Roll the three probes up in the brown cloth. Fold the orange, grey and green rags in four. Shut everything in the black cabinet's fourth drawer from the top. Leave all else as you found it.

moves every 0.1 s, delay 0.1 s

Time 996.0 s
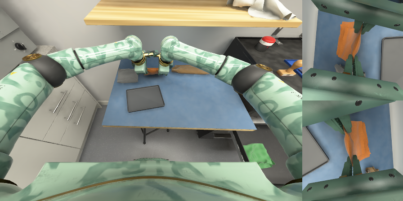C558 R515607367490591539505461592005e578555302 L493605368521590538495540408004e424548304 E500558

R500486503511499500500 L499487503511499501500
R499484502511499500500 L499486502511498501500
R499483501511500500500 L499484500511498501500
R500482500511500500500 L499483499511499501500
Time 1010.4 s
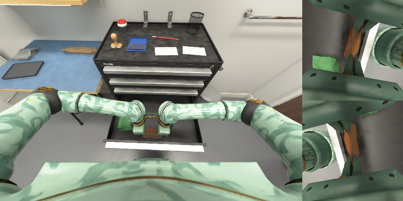C558 R512645287486599490504510599005e590578285 L490645288513598489496490401004e413570293 E500558

hold
hold
hold
hold
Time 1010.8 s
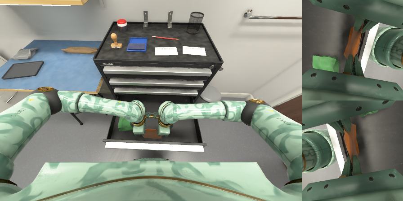C558 R512645287486599490504510599005e590578285 L490645288513598489496490401004e413570293 E500558

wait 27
R500503499 L501502498499500500500
R501506498499500500500 L501505498
R501510498498500500500 L501509497498500500500
R501513499497500500500 L501511498497500500500
R500514500497500500500 L501513500497500500500
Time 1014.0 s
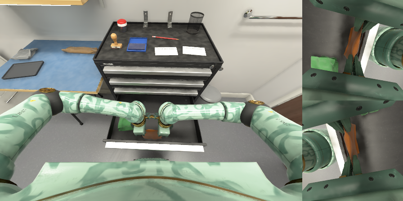C558 R512648287486598489504512599005e590580284 L490648288513598487496488401004e414571293 E500558

R500513502497500501500 L501512502497500500500
R500512506497500501500 L500511505497500500500
R500510509497500500500 L500510508497500500500
R500509511497500500500 L500509511497500500500
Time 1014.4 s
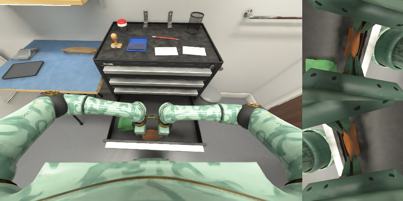C558 R512654288485598484504517599005e589582283 L490653289513598483496483401004e416574292 E500558

R500507512498500500500 L500508513498500500500
R500506513498500500500 L500506513498500500500
R500505514 L500505513
R500505514499500500500 L500505514499500500500
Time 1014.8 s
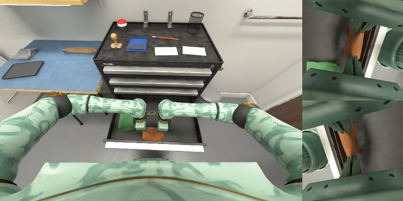C558 R512657293485597480504521598005e586582284 L490657294513597479496479402004e418575292 E500558

R500504514498500500500 L500504513498499500500
R500503514498500500500 L500503513498499500500
R500503514 L500503514498500500500
R500503514499500500500 L500503514
